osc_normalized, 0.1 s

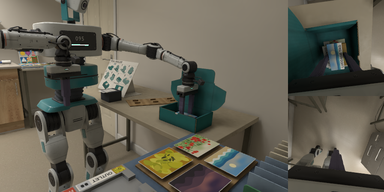R 310 -170 154, 0 0 -100, 0 -100 0, 0. L 600 353 46, 0 0 -100, -6 -100 0, 67. Base. Camera 1130 -545 415, -66 70 -26, 72 69 2

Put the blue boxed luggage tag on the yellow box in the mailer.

[0.000, 0.000, 0.000, 0.000, 0.000, 0.000, 1.00, 0.000, -0.001, 0.009, 0.000, 0.000, 0.000, -0.13, 0.000, 0.000, 0.000]
